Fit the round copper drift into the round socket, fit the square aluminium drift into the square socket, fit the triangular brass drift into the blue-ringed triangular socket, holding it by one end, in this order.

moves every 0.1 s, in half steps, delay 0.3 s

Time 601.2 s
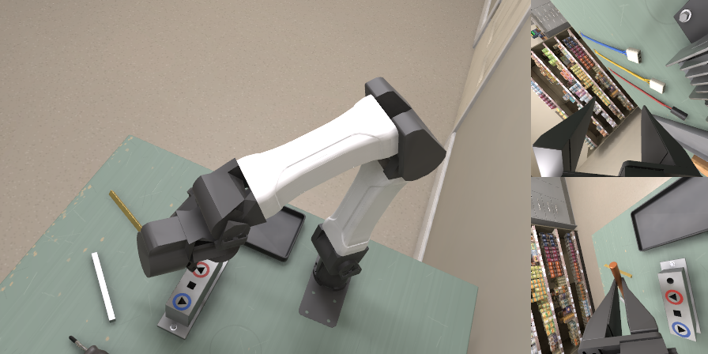C551 R497676375470573562584551481009 L455684237430551550487560421075

R520456477570426445500
R516460479570430447500
R513466483566438451500
R509470485561448456500
R507478492551462466500
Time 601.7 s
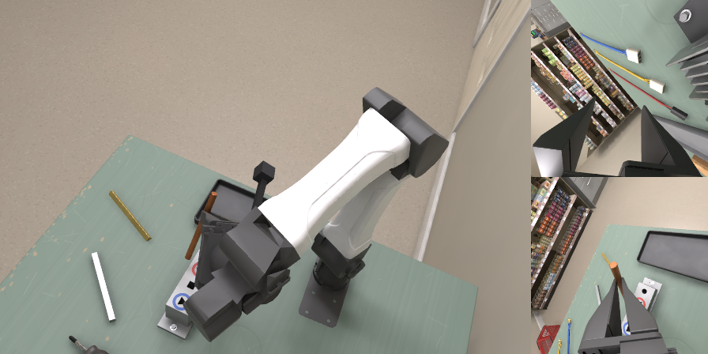C551 R500671367460561568591521535009 L455684237430551550487560421075

R502486496540474473500
hold
hold
R498492502
R498492502514494495500
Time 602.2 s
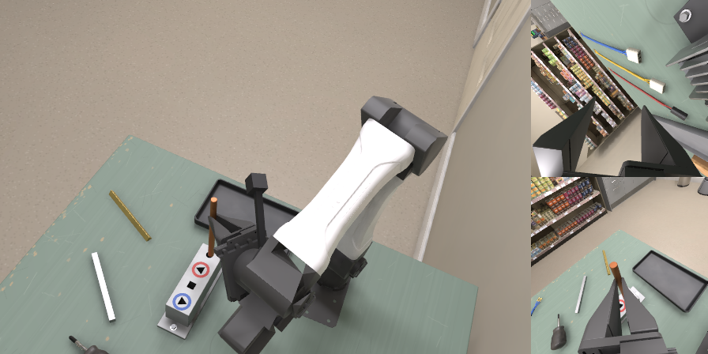C551 R502669365456554572582492557009 L455684237430551550487560421075

hold
hold
hold
hold
hold
hold
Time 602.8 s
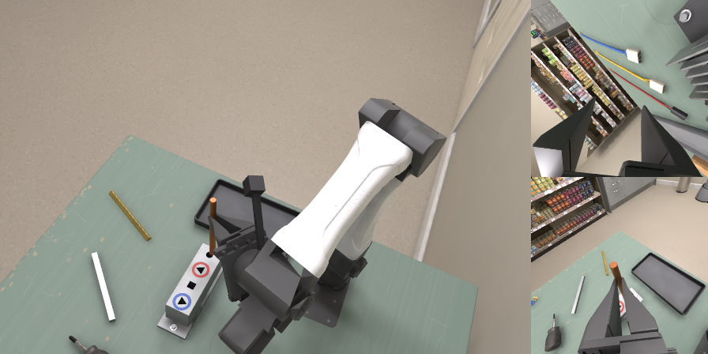C551 R502669365456553572582490557009 L455684237430551550487560421075

hold
R500504506504500498500
R499514508496504496500
R497522514492506495500
R493526516488504495500
R493528516488502497500
R495528512490500497500
R496522506492498497500
R496518502
hold
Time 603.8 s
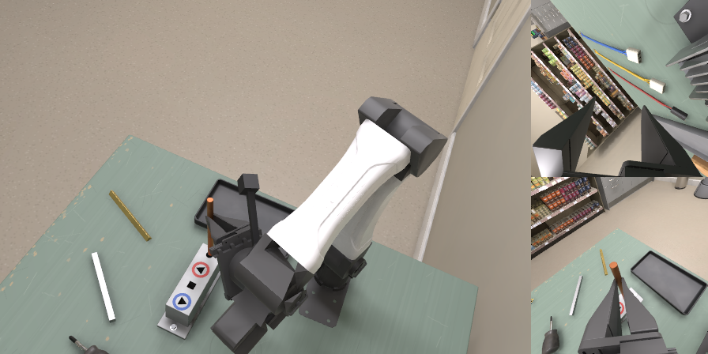C551 R501673367460557572584490554009 L455684237430551550487560421075

hold
hold
R502502504498498500500
hold
hold
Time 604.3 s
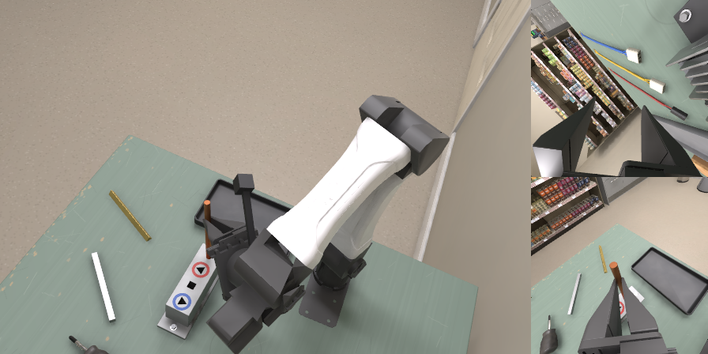C551 R501675367460559570583490555009 L455684237430551550487560421075

hold
hold
hold
hold
hold
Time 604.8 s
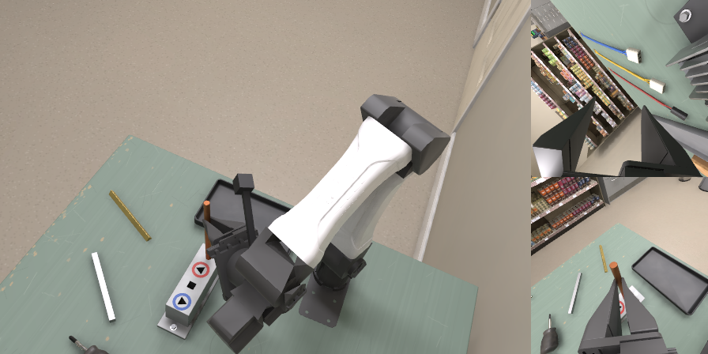C551 R501675367460559570583491556009 L455684237430551550487560421075

R502482506502502504500
R501470510505504508500
R501474510508504507500
R501480510510504505500
R499486508
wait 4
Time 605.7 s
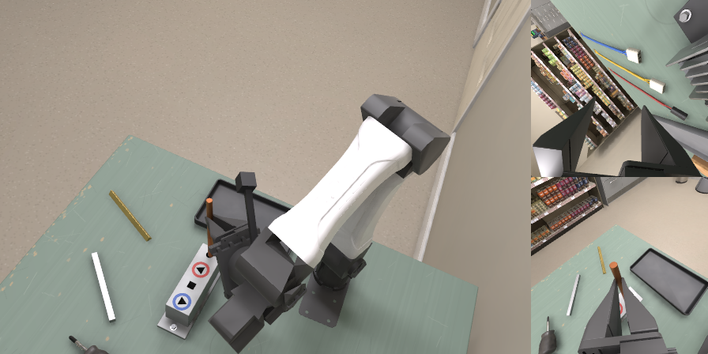C551 R501674368460558571583490555009 L455684237430551550487560421075

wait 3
R494496504510498501500
R494506502510496497500
R498518500507498492500
R502528500501498490500
R504528502499500490500
R502524504
R499520508498502496500
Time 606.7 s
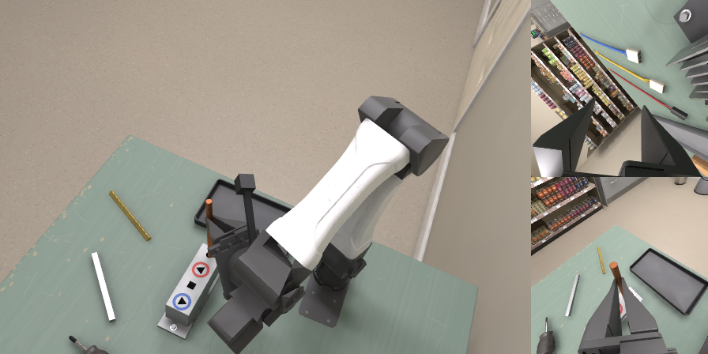C551 R501676368461558572583488554009 L455684237430551550487560421075

R497514510500502498500
R497510512500500500500
R499508512502500502500
R502508504
R502506498506498504500
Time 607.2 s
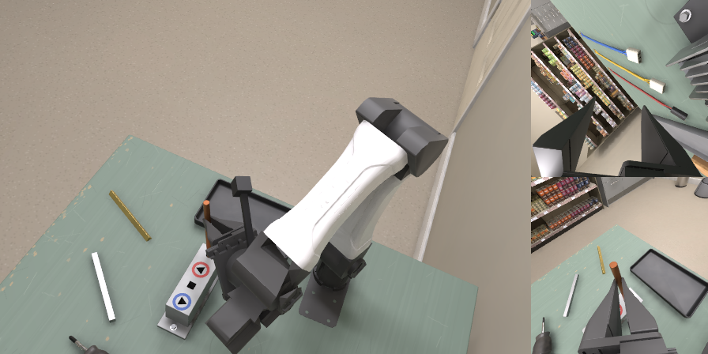C551 R501676368461557572583487554009 L455684237430551550487560421075

R504506494508496507500
R505508490510496507500
R507508490514496507500
R509508493514496505500
R508508497512498503500
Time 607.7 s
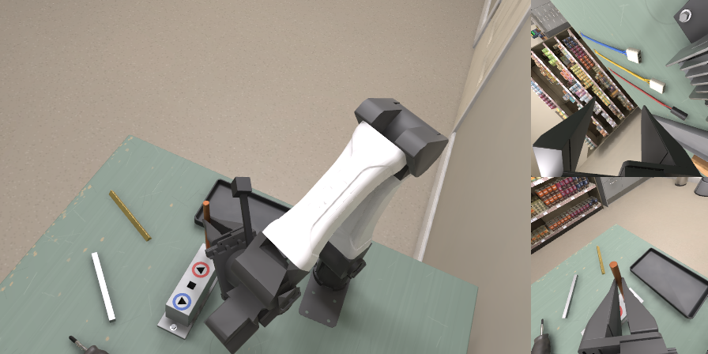C551 R500677368459556572582489556009 L455684237430551550487560421075

hold
R508506503504502500500
hold
hold
R506500498512500505500
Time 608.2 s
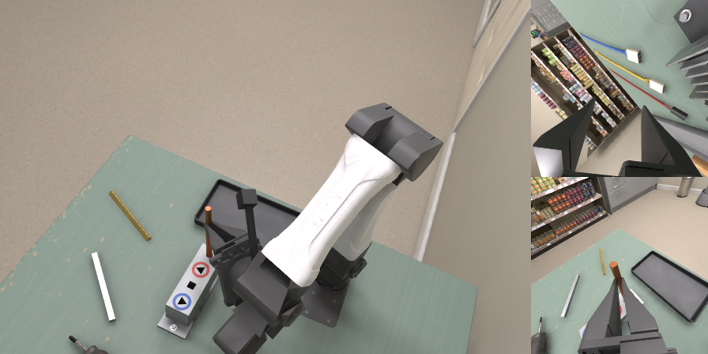C551 R501678366455550574581488557009 L455684237430551550487560421075

R507494492521498512500
R509498489525498512500
R511504491523498514500
R508512495515500513500
R506520498507502513500
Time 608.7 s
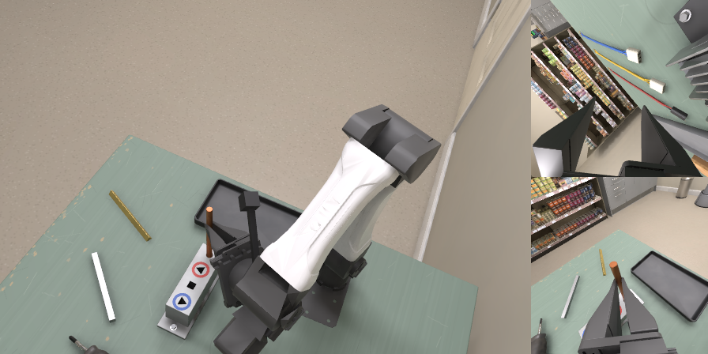C551 R501678365454547575581488557009 L455684237430551550487560421075

R502524502
R500528504
R498526504
R498524502
R498522502
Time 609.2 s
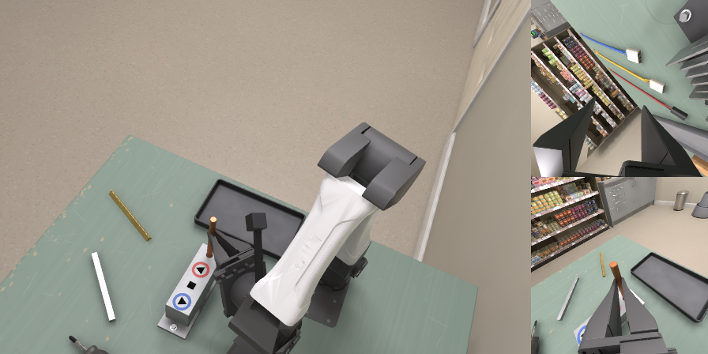C551 R501681364452540578582489556009 L455684237430551550487560421075

R498520502506496502500
hold
hold
hold
R500502500502500500513
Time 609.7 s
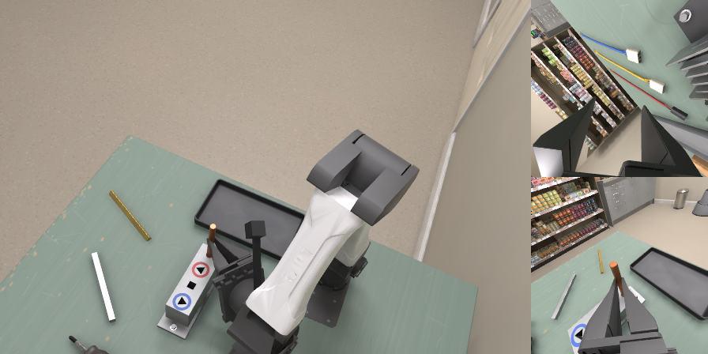C551 R502686364452540578582490556009 L455684237430551550487560421075

R500502500498502500500
R500502498
hold
hold
hold
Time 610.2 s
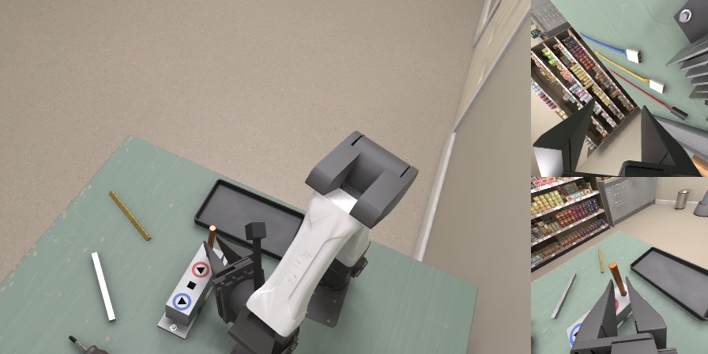C551 R502686364452539578582490556022 L455684237430551550487560421075

hold
hold
hold
hold
hold
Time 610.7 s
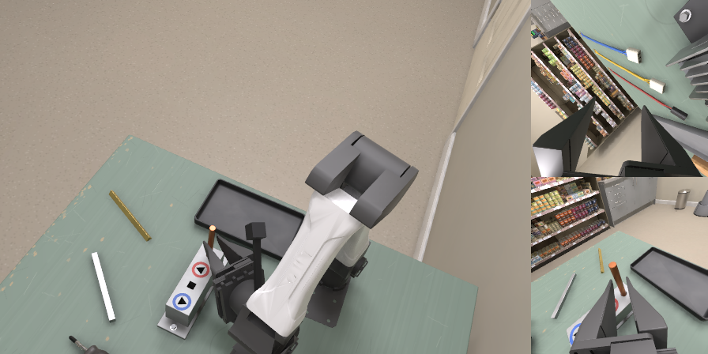C551 R502686364452539578582490556022 L455684237430551550487560421075

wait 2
R509486487494498502500
R516462475490496505500
R513416467482488523500
R500376468473486538500
R474382476462502525500
R442416478456518501500
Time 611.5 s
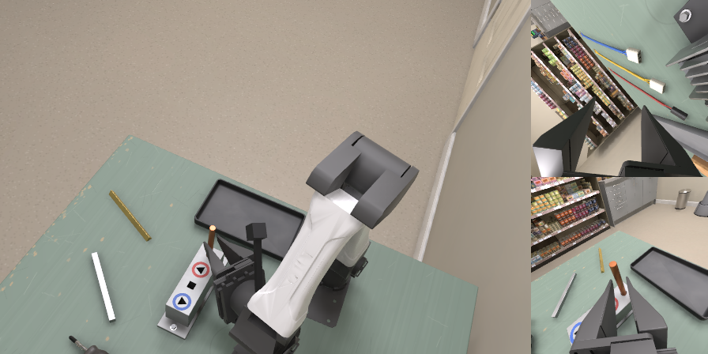C551 R502685362450540577581491558022 L455684237430551550487560421075

R410480473450530474500
R388548466442530450512
R379612459441522433500
R377650453437510427500
R381666453433500431500
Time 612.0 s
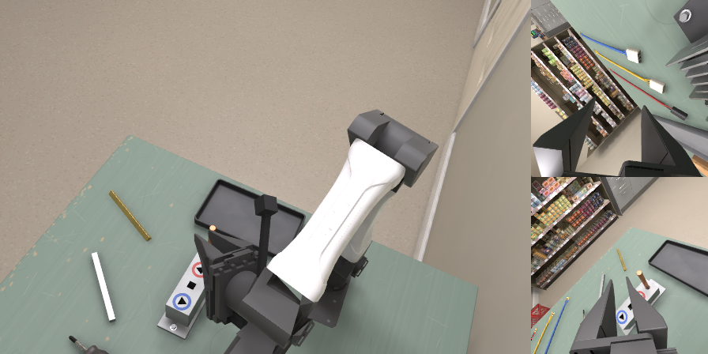C551 R494667356450554567585517550022 L455684237430551550487560421075

R389666454431494437500
R403652455434488447500
R419632456439486457500
R445600460452484468500
R465570463
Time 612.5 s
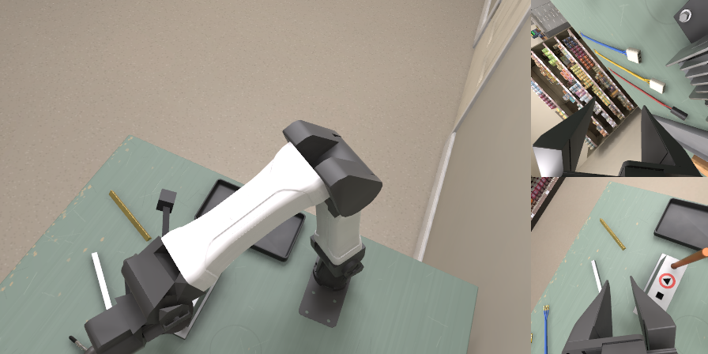C551 R473690353484586549593497536034 L455684237430551550487560421075

R480542470479488488500
hold
hold
hold
R483510487
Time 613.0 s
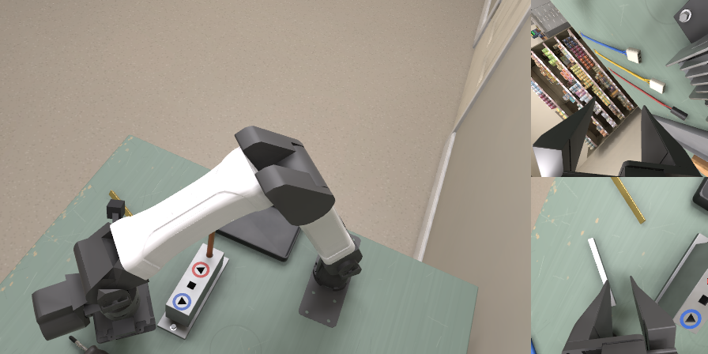C551 R466705349498596529591490540034 L455684237430551550487560421075

hold
hold
hold
hold
hold
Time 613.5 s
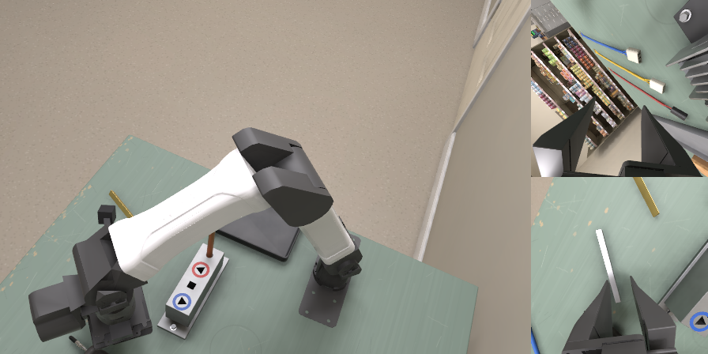C551 R466705348499596528591489541034 L455684237430551550487560421075

hold
hold
R495520490498494498500
R499532490500492496492
R499542490
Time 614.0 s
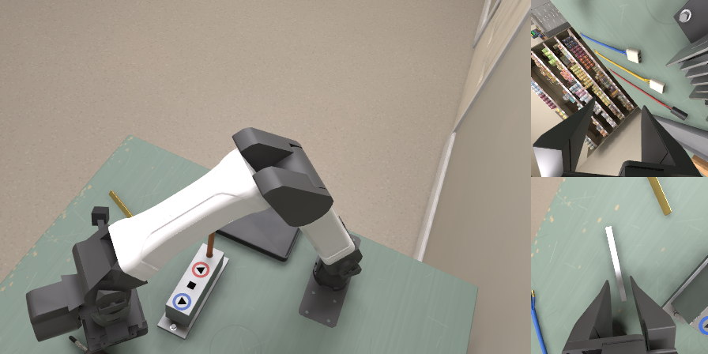C551 R465705348498596527590490542034 L455684237430551550487560421075

R501550490500492496500
R505550492
R502542494
R500530494500496498500
hold
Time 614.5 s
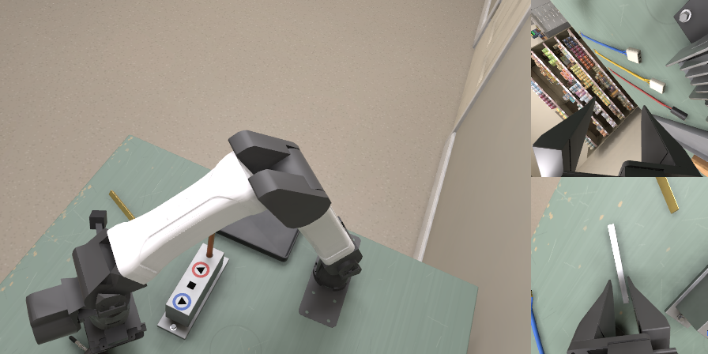C551 R465708347497596527589490544026 L455684237430551550487560421075

hold
R502520496502496496494
hold
hold
hold
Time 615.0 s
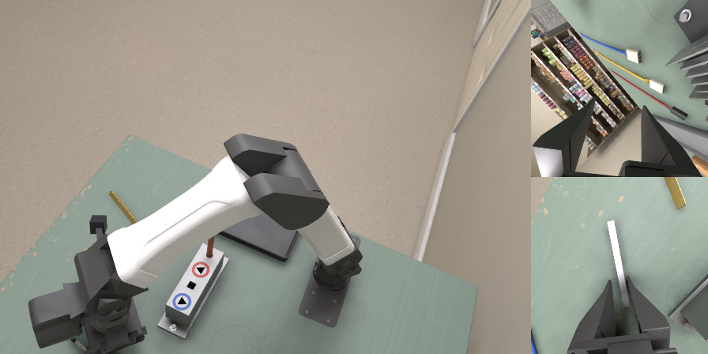C551 R464710347496596527589491544022 L455684237430551550487560421075

hold
R504516496502498496480
hold
hold
hold
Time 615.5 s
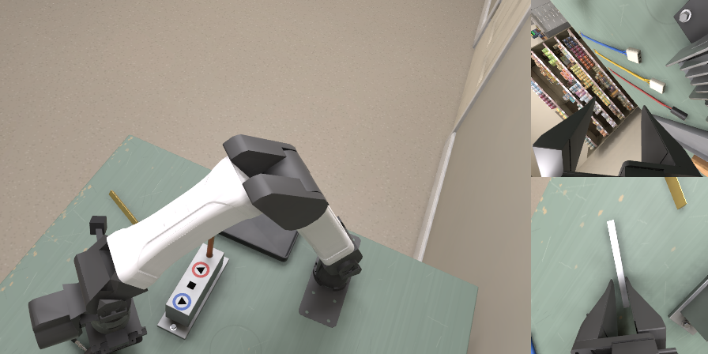C551 R464711347497596527589490544009 L455684237430551550487560421075

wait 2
R500476496502500502500
R498438498501506510500
R502410500500518526500
R504386502499532546500
R510374507497550564500
R519382511495562572500
R527404516489574573500
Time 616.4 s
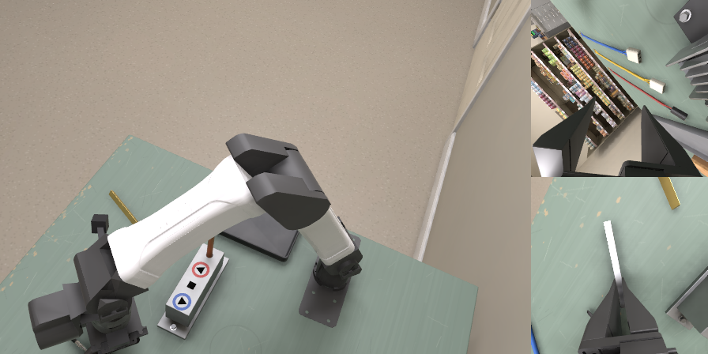C551 R465705347493596527591495540009 L455684237430551550487560421075

R531420518484578575500
R533424518478582577500
R535422517472582580500
R535420513466580582500
R539424511460580581500
